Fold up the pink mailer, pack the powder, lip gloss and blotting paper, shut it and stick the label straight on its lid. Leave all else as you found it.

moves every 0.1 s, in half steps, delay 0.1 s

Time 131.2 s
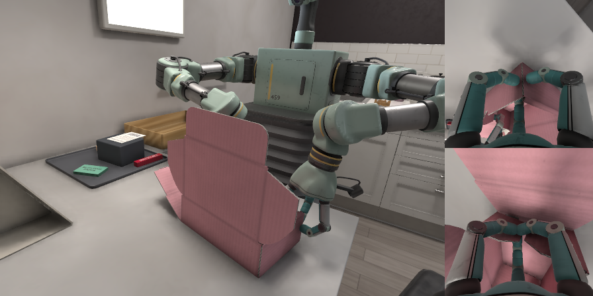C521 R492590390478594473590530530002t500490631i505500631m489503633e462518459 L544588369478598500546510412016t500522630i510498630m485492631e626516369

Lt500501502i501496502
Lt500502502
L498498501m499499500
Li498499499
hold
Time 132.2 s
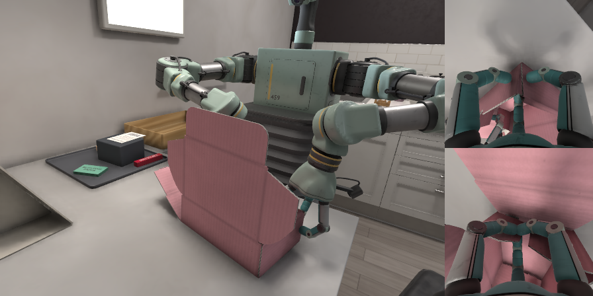C521 R492590390478594473590530530002t500490631i505500631m489503633e462518459 L544588368478598500546510412028t500522633i519488632m482489633e626516369

L503502500487512500500t500487492i480512487m516510487
L504502499484514499500t500483489i480513484m519512484
L504502499484514502500t500484489i484511487m513508490
L504500499481512505500t500484490i485511489m511507494
L504500499482512506500t500488492i491510493m507504497
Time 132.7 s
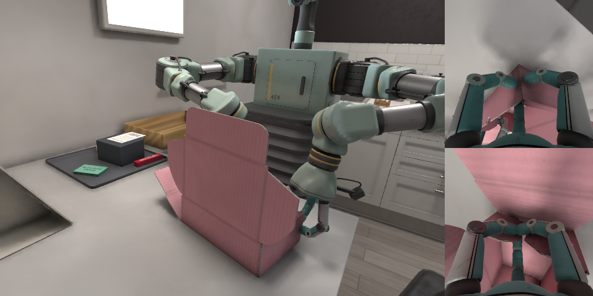C521 R492590390478594473590530530001t500490631i505500631m489503633e462518459 L545589368478597493538502408011t500518632i508492629m490495628e626515369

L504502499483510508500t500487491i490511492m509505495
L503502500488508507500t500486489i489512490m512506492
L503502500491504505500t500484488i488513488m514506490
hold
Lt500484487i489514488m515506489
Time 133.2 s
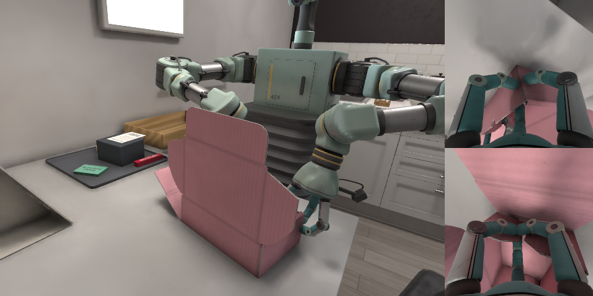C521 R492590390478594473590530530001t500490631i505500631m489503633e462518459 L545589367473595484533494406010t500517632i506493629m488496629e629516370

Li490514489
hold
hold
R495510514503496500500 L495500514500498500500
R490510523503494500500 L489500529500496500500i491515489m515505490
R483508531503492500500 L483500543500494500500
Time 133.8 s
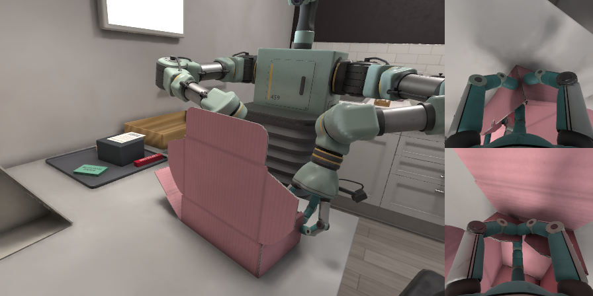C521 R492590390478594473590530531001t500490631i505500631m489503633e461518459 L545589367473595484533493406010t500517632i506493628m488496629e629516370

R478508534500490500500 L479500551500494500500
R477508536500490500500 L478500553500492500500e462504494
R477506536500490500500 L478500553500494500500t500484486i490513491e462502494
R477506533503490500500 L479500551501494502500e459504496
R479506531503490500500 L479500549501494502500e459504496
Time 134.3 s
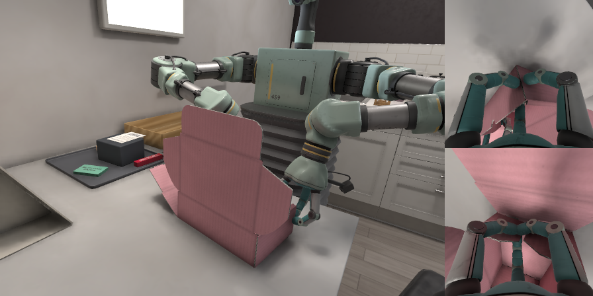C521 R488590396480594471588530536001t500490631i505500631m489503633e456518465 L543589376474595482539493408009t500517632i507496628m488496629e624516369

R479504531503490500500 L479500549500494500500
R480504530t500514490i483492483 L480500546500494500500t500484486i490511492
R486504524500494500500t500511493i487495488m520492484 L485500537
R492502516t500503499i498501497m509498494 L490500523
R497502510t500497502i506506502m501503499
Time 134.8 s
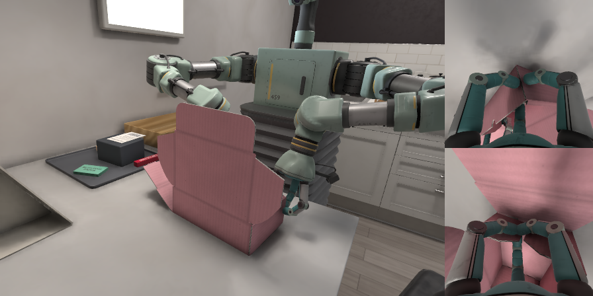C521 R483590401481594471586530540001t500490631i505500631m489503633e451517471 L539589384475595481543494410009t500517632i507496628m488496629e616517368

R499500506t500495502i507506502m499504500
R498500504t500493502i508505502m497506500
R496498505t500494501i505504501 L498500504498500501500t500484485i491511493
R496496505t500494501i505503501m496504500
R496488505t500497500i504503500m497502500
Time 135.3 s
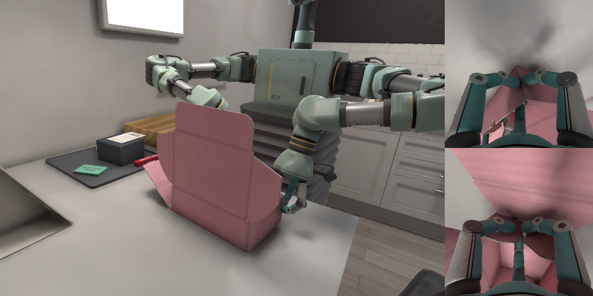C521 R483590402481594471586530541015t500484633i513507632m487508633e450517472 L539589385475595481543494410009t500517632i507496628m488496629e616517368

R502458509m498500500
R509426511502502499500t500502500i500500499m500499500
R530408497503518490500i499499500m501499500
R553410477504536479500t500503500i497498500m503498500
R577426453506554465500t500504498i495497498m505497497
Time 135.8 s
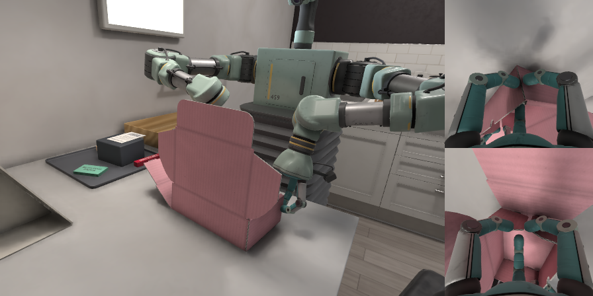C521 R484581403482594472587529539020t500482633i516509632m484509633e450511472 L539589385474595481544494410009t500516631i507496628m488496629e616517368

R592442436508566458500t500508495i490494493m510494493
R599456429509574455500t500503500i498499500m502499500
R600468423507576454500t500501500i498499500m502499500
R596484418507576454500t500499503i501501504m499501504
R594500415507574454500t500502499i498499499m502499499
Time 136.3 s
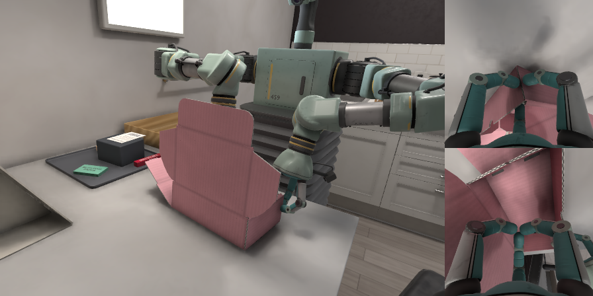C521 R503569390498598481600501495007t500488631i510505630m490506630e462511458 L539589385474595481543494410009t500516631i507496628m488495629e615517368

R585514417507570457500t500508495i491495493m509494493
R577522423505560464500t500501500i499499500m501499500
R557522443503540475500t500504498i494497497m506497497 Lt499485486i492512494
R542518463500520487500t500499503i502501504m498501504
R530516477t500501500i499500500m501500500
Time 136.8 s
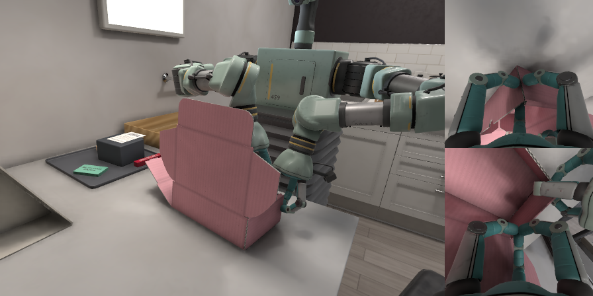C521 R521571373519597482583475450000t500491631i507503630m493504630e478521446 L539589385474595481543494410008t500516631i507496628m488495629e615517368

R527516482t500498502i502502503m498501502
R517510489498500501500t500500501i501501501m499501501
R509504495
hold
hold
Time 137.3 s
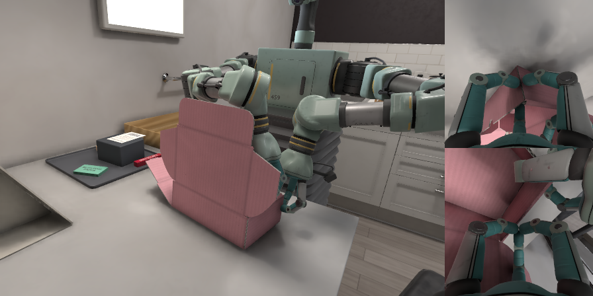C521 R526574368520596481581473447003t500490633i508505632m492505632e484523443 L539589385474595481543494410008t500516630i507496628m488495630e615517368

hold
R495506504500504500500
R492514503500508500500
R492520503500508500500
R495522504
R498522504
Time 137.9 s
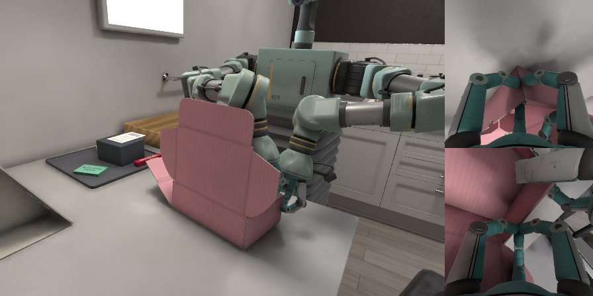C521 R525577368519596481579473445003t500491633i508505632m492505632e484525444 L539589385474595481543494410008t500516630i507496628m488495630e615517368

R501522504 Lt499485485i493511494m516505488
R501524504
R501530504i501500502
R498538504m500501503
R500542503i502501505
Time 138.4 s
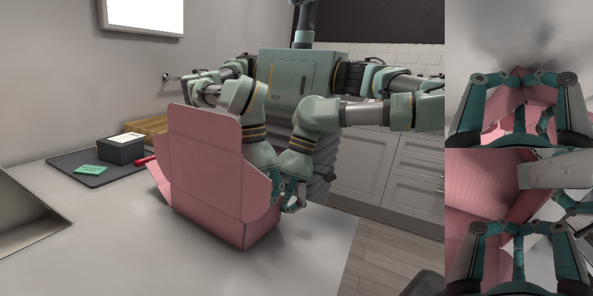C521 R525579368519596480578473444002t500491633i507504629m492504630e484526444 L539589385474595481544494410008t500515630i507497628m487495630e615517368

R500542503t500502499i501501503m500501502 Lt499485486i492508495m517505487
Rt500504497i499499501m502500500
Rt500506496i497496500m504498500
Rt500508495i496495499m507496498 Lt499486487i490505495m518506486
R501534504t500511493i493493497m510494496
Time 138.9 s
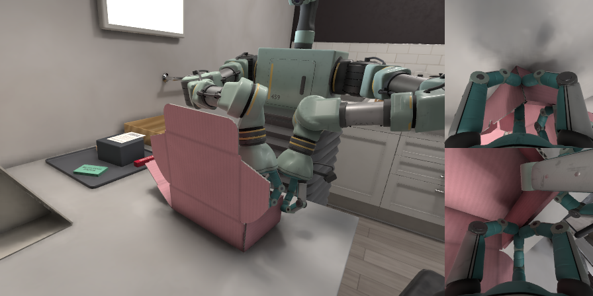C521 R525580368519596479579473444002t500491632i505506627m492504627e484527444 L539589385474595481544494410009t500515629i509501629m487494630e616517368

Ri492492496m511494496 Lt499486487i489503494
Rm511494495
Lt499486488m518507485
L499500506500502500500
Rt500510493i493493497m510495496 Lt499488489i490501496m516506487
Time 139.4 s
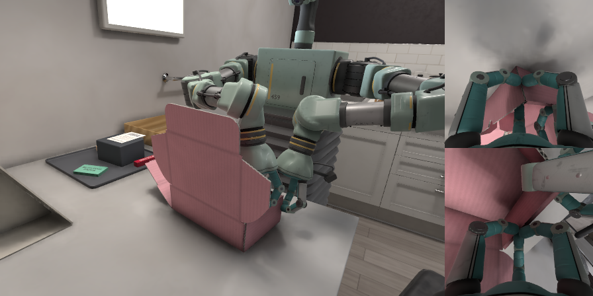C521 R525580368519596479578473444001t500491632i505506626m493504627e484527444 L539589385474595481544494410009t500514629i509500629m487494631e616517368

R501536504t500509494i494493498m508495497 Lt499490492i493499499m513505491
R501540504t500508495i495494499m508496498 Lt499492494i495497500m511504492
R501542504m507496499 Lt499494495i496496501m509503493
R501544504i496494500 Lt499495496i497495501m508503493
R501544504t500507496m506497500 Lt500496497i498497500m507502494
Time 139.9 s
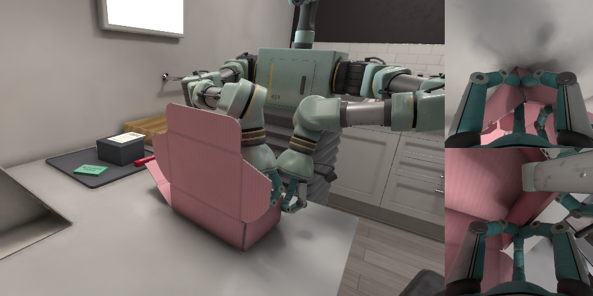C521 R525581368519596479578472444000t500491632i505506626m493504626e484528444 L539589385474595481544494410009t500514629i508497631m487494631e616517368

Ri497495501
Lt500497498
Lm506502496
L498500504t500499500i499500500m502501499
Lt500501500i501500500m499500500
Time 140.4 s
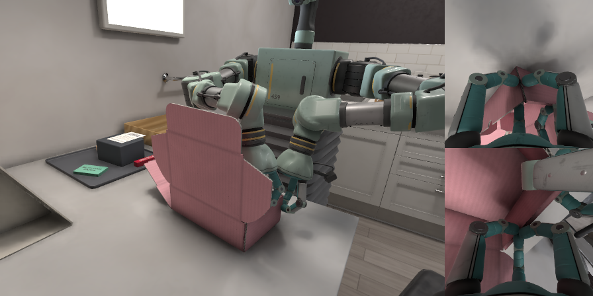C521 R525581368519596479578472444000t500492632i505506625m493504626e484528444 L539589385474595481544494410009t500515629i508495631m488494630e616517368

Lt500502500i502499500m498499500
Lt500502500
Li502499500
Lt500502500i503499500m498498500
Li503498500m497497500
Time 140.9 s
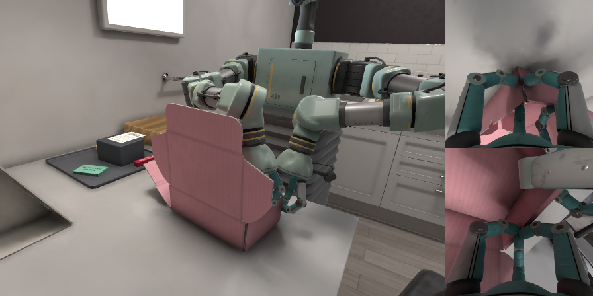C521 R525581368519596479578472445000t500492632i505506625m493504626e484528444 L539589386474595481543494410014t500517629i510494631m485494630e615517368

Lm497497500
Li501499500
Li502499500m500500501
Lt500501502i505497501m501500502
Lt500502503i505497501m500499502
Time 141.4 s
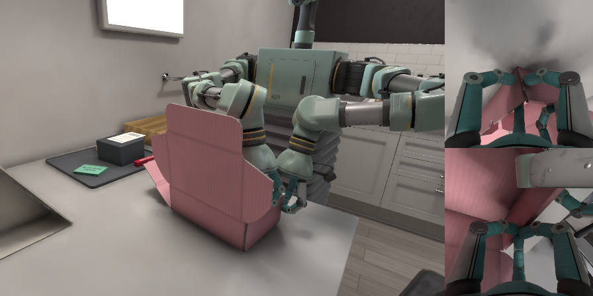C521 R525581368519596479578472445000t500492632i505506625m493504626e484528444 L539589386474595481543494410020t500519629i513492631m482491631e615517368

hold
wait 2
L499500498
L499502496
hold
hold
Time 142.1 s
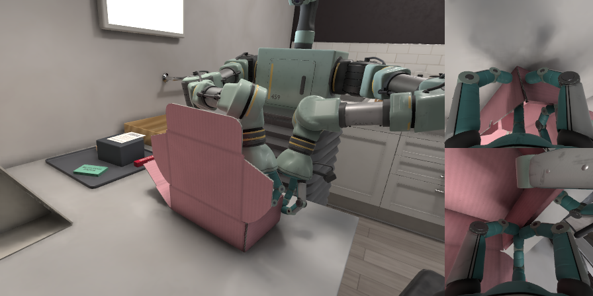C521 R525581368519596479578472445000t500492632i505506625m493504626e484528444 L539589386474595481543494410025t500520632i518490632m482490632e615517368

hold
R495492509
R487448515t500507496i495494501m507497500 L500496500
R467426536498492501500t500504497i498496502m505498501 L501468502
R447418559493484501500t500497499i504500502m499501501 L501436507t500501500i501499500m499499500
R428434581491478502500t500493501i507502503m495504503 L495416509500506497500
